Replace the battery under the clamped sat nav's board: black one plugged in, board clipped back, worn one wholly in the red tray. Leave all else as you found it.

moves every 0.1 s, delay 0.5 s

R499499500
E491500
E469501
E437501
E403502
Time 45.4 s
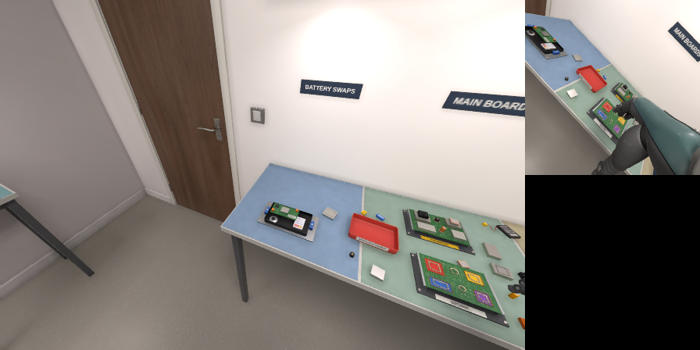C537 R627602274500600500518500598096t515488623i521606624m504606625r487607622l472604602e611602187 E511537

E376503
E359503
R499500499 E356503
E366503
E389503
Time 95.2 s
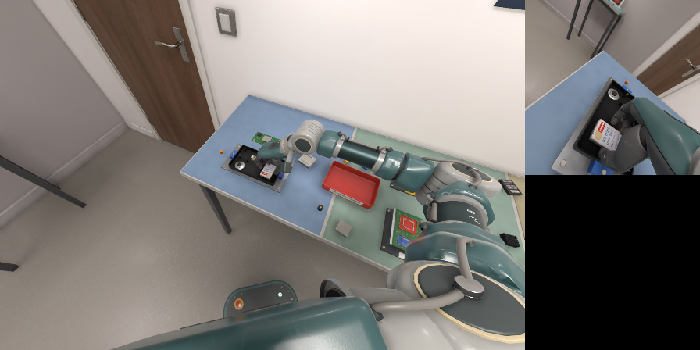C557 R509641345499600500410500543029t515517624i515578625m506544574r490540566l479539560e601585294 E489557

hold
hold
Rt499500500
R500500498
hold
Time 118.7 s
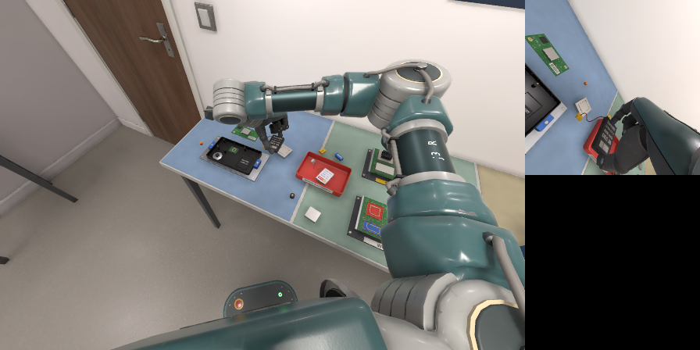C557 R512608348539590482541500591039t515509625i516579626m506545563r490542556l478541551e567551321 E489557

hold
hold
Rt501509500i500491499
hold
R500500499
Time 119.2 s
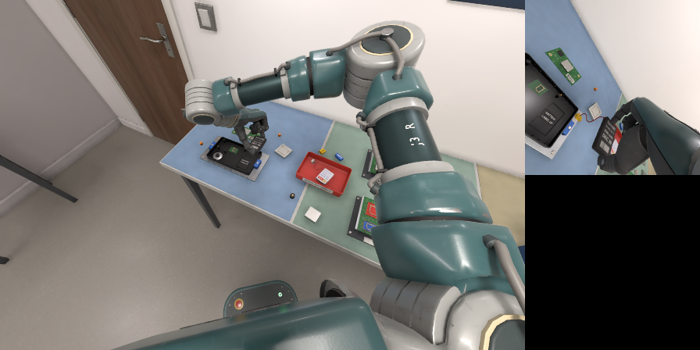C557 R501609348538591482543500590038t514509624i516579626m506545563r490543556l478542551e550539323 E489557

hold
hold
hold
B504505500
B512516500
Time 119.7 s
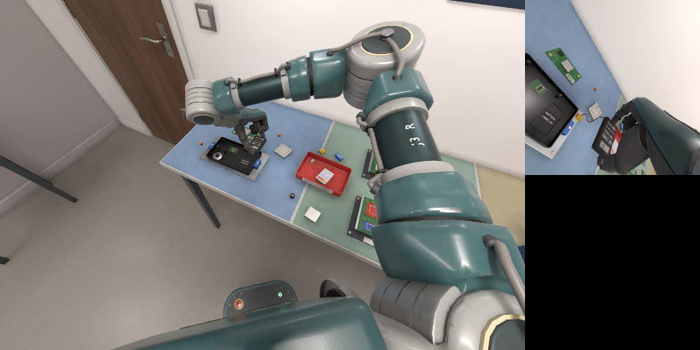C557 R501609348538591482543500590039t514509624i515579626m506545563r490543556l478542551e550540323 E489557

R498500499 B522529500
B528538500
B529540501
B524534501
B515521500
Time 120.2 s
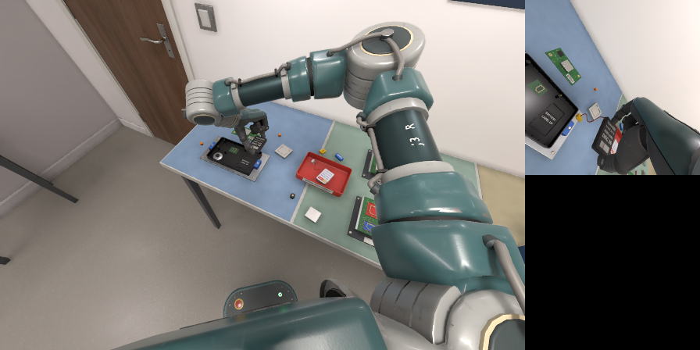C557 R500609348538591482543500590039t514509624i515579626m506545563r490543556l478542551e550540323 E489557

hold
hold
hold
hold
hold
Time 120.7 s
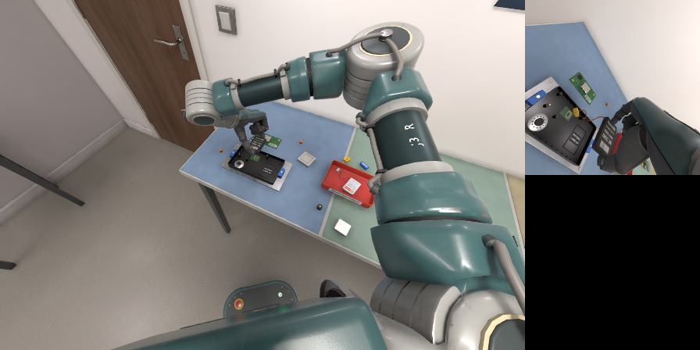C557 R502609348539590482543500590039t514509624i515579626m506545563r490543556l478542551e554540322 E489557

hold
hold
hold
hold
hold
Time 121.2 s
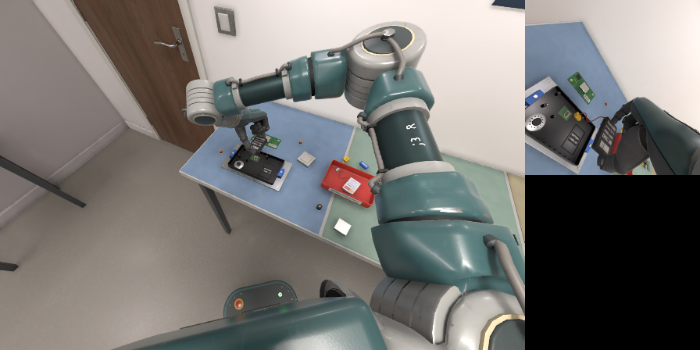C557 R501609348538591482543500590039t514509624i515579626m506545563r490543556l478542551e550540323 E489557

R499507499e496498500
R498517499e491496500
R498530499e486497500
R499539499e485509502
R502539498e491518503
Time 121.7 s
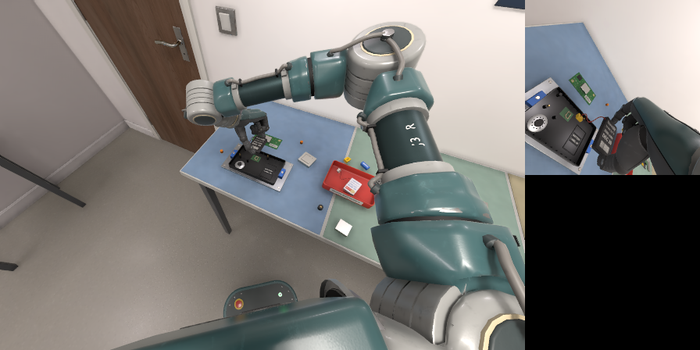C557 R501609348538591482543500590039t514509624i515579626m506545563r490543556l478542551e551540323 E489557

R506533497e500517502
R513523496
R517516494
R517513496501500500500
R514514498e513513500
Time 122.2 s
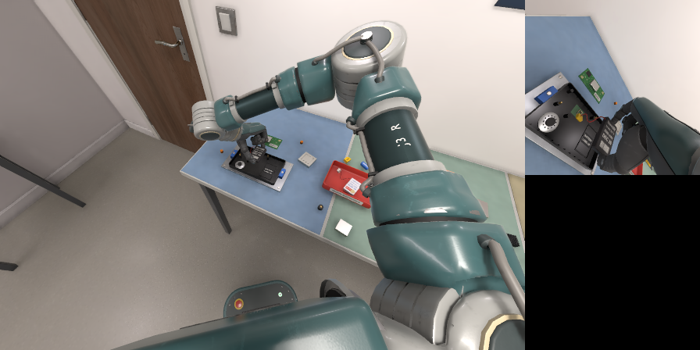C557 R501623348539590482543500590039t514509624i515579626m506545563r490543556l478542551e546540323 E489557

R508513499
R503511499
R500506499
hold
hold
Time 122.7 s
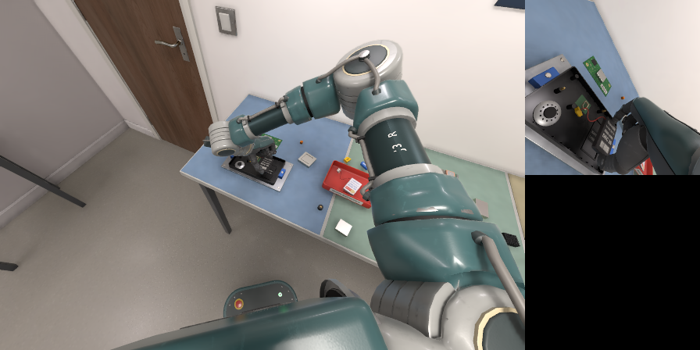C557 R508634346538591482543499590039t514509624i515579626m506545563r490543556l478542551e549546324 E489557

hold
hold
hold
R500499499
hold
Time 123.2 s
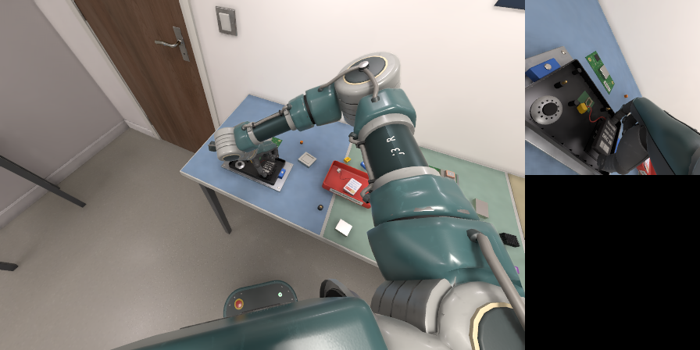C557 R510638346538591482543499590039t514509624i515579626m506545563r490543556l478542551e551550324 E489557

R500499499
hold
hold
hold
R500502497
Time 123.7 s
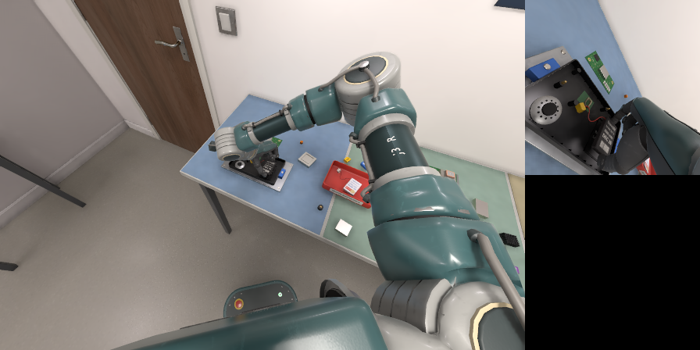C557 R510638346538591482543499590039t514509624i515579626m506545563r490543556l478542551e552550324 E489557

R500504497
R500504497
R500504498
R499505498
R499505499
R499504499
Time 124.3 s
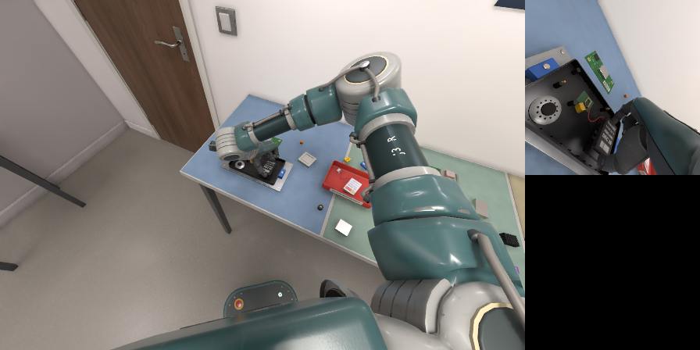C557 R510639346538591482543499590039t514509624i515579626m506545563r490543556l478542551e552550324 E489557

R500503499t501505500i500496500
Rt500501500i500501500
R500499499t500499500
Rt500499500i500502500
Rt500498500i500502500
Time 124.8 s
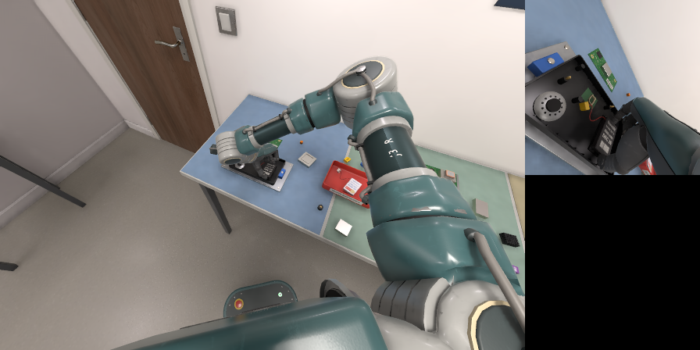C557 R511641346538591482543499590039t514509624i515579626m506545563r490543556l478542551e551552324 E489557

Ri500502500
Rt500498500
hold
R499500499t500498500
R499500500
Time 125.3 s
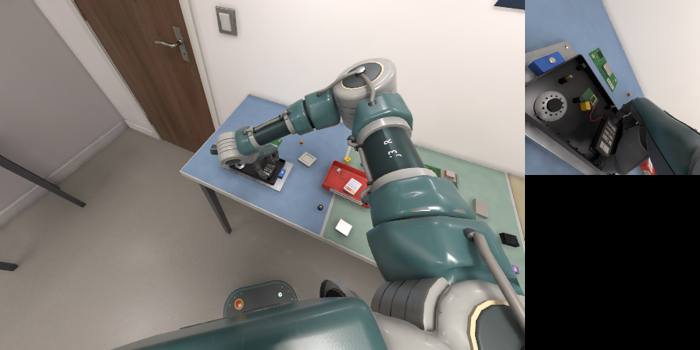C557 R511642346538591482543500590042t514506624i515581626m506545563r490543556l478542551e551552324 E489557

R500499500
hold
Rt501499500
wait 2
R499495499
R499490499500499500500
R498485499500493503500t500501500i500501500m500500501
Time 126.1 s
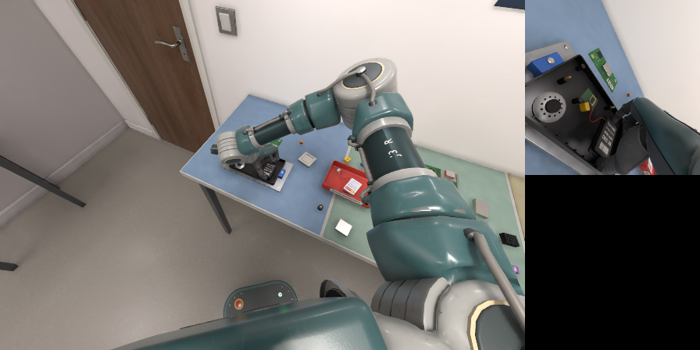C557 R511642346538591482543500590044t514504624i515582626m506545563r490543556l478542551e552552324 E489557

R497484500500485506500t500502500i500498500m500499511r500497510l501497509
R493488502500479509500t500508500i500492500
R489493504500477511500t500512500i500488500
R486497507500476511500t500511500i500488500e525492494
R484498508500475511500t500510500i500494500e523494494
R483499508501475512500t500509500i500495500e525498493
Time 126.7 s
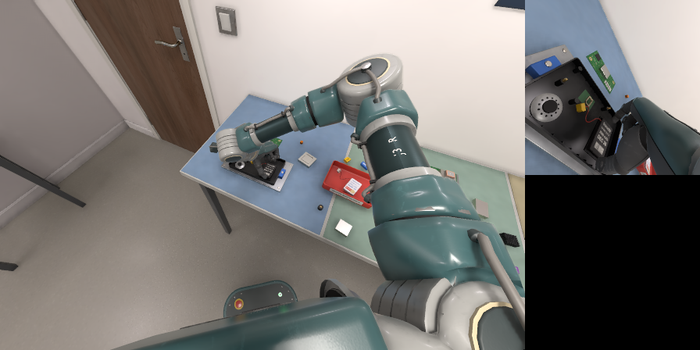C557 R511638346537591484539500592045t514504624i515582626m506545563r490543556l478542551e554550324 E489557

R484499509501475512500t501506500i500498500e524501493
R485500509500475511500t501502499i501493498m500500499r500500499l500500499e525503492
R485500509500475511500t500501500i500499500m500500501r500501500l501500500e523504492
R489504506500479510500t500501500i500499500m500500501r500501500l501500500e519506493
R494505503500484508500t500506499i500496499m500500499r500500499l500500499
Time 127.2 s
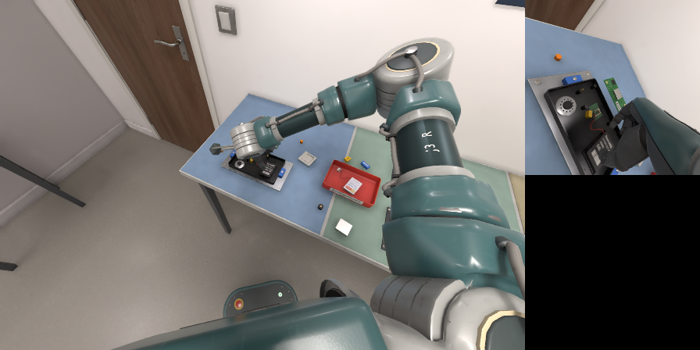C557 R504634350524597496498505600024t514518625i515569626m506544574r490540566l479539560e566544321 E489557

R497504500500491505500t500502500i500501500m499500500r500499500l499500500
R499501500t500501500i499500500m499500500l500500501
Rt500500501i499503501m500500501r500500501l500500501
hold
R499500499t500502500i500500501
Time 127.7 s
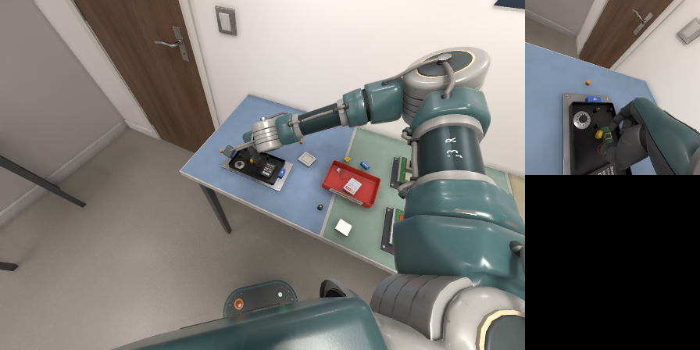C557 R496635355504600502455500589016t515523624i515566625m506544574r490541566l479539560e577546318 E489557

R499504498i500499500
R498507497500501500500
R498508497t500501500
R499507498
R499506498
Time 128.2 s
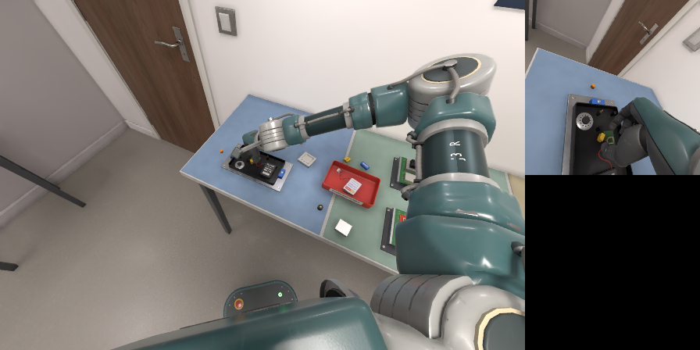C557 R495636355499600502448497585014t515527625i515566626m506544574r490540566l478539560e579547317 E489557

R499506498
hold
hold
hold
Rt500505500i501494500
